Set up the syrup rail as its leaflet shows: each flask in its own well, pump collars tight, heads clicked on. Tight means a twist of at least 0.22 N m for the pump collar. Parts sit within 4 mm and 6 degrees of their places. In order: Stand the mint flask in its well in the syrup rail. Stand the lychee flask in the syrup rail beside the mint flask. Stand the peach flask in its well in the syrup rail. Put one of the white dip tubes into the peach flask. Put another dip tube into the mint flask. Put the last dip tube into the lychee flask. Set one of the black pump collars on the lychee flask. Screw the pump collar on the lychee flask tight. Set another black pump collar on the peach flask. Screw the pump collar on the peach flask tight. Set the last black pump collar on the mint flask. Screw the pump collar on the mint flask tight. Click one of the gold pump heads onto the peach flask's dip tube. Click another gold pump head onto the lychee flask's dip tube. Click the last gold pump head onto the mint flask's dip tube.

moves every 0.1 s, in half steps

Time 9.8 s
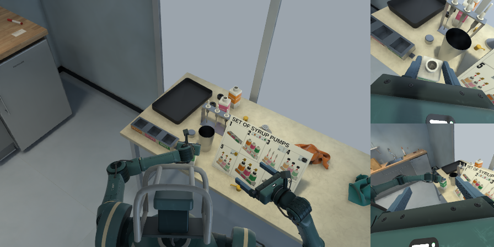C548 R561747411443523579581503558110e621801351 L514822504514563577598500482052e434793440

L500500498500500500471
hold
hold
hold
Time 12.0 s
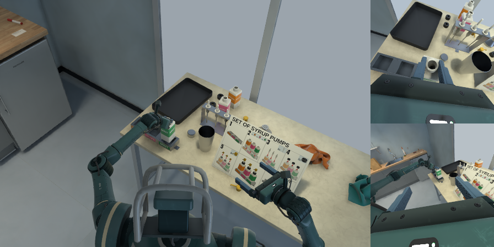C548 R561747411443523579581503558110e621801351 L485810534539563567586500449029e417783439

L500500500500500502500
hold
hold
L504510498502500500500
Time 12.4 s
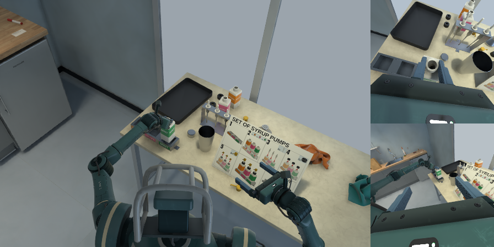C548 R561747411443523579581503558110e621801351 L485810535539564567586501449029e417783439

L506520496502502500500
L504528498
L500530500
L500532500
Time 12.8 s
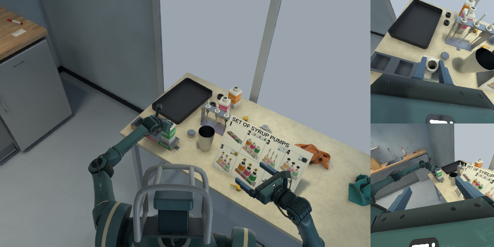C548 R561747411443523579581503558110e621801351 L486815534539563567586501449029e418785438

L500530500
L500526500
L500520500
L500514498
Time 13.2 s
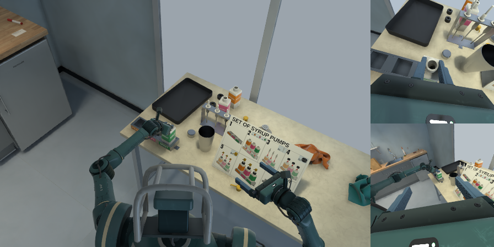C548 R561747411443523579581503558110e621801351 L486821534539563567586501449029e418788438

hold
hold
hold
L500502500500500500519
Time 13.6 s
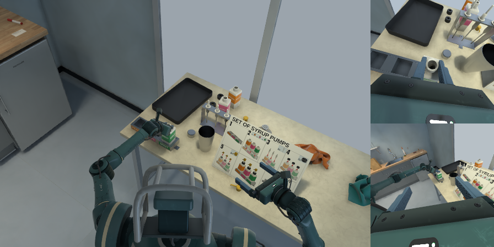C548 R561747411443523579581503558110e621801351 L486821534539563567586501449029e418788438

L500498500
L500476500
L496454498
L472446494498494500500
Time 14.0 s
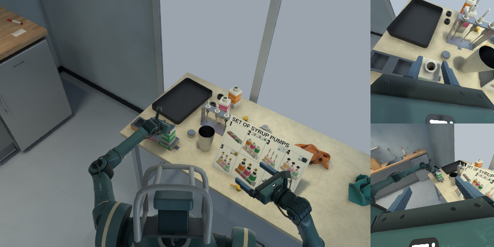C548 R561747411443523579581503558110e621801351 L486818534539562568586501449048e417786438

L442450489498486500500
L416466483500484500500e436480477
L402484480500484500500
L396494480500484500500
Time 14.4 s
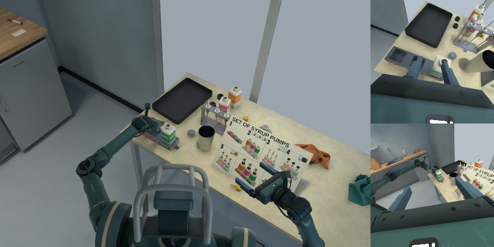C548 R561747411443523579581503558110e621801351 L469809531532563571591501458048e405782434

L396498480500482500500
L398498480500482500500
L400498480500484500500
L410498481500486500500
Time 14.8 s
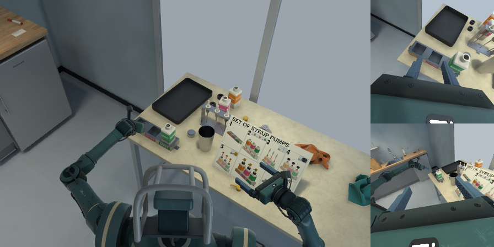C548 R561747411443523579581503558110e621801351 L447808527523563575595501470048e391782425

L426498485500488500500
L448500489498492502500
L466500493498494502500
L484500496500498500500
